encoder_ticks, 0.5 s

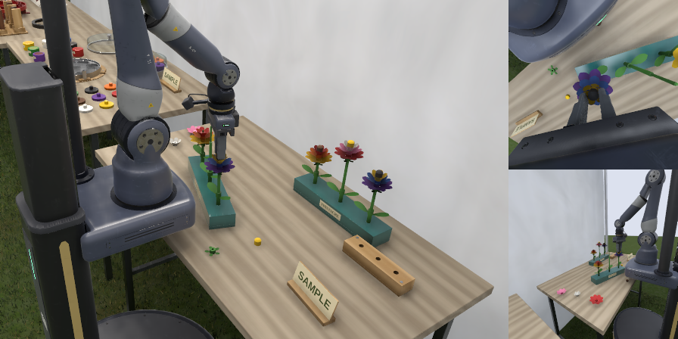R joints 2 3 130 0 47 16, 278 -7 216, 1 0 -100, 32 95 1, 23. Torso joints 550. Base. Camera -359 -1013 876, 52 69 -51, 82 -57 6
2073,2084,3524,2052,2579,2231,23,550,0,0,2048

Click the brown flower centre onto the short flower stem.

2072,2006,3476,2052,2705,2232,23,550,0,0,2048
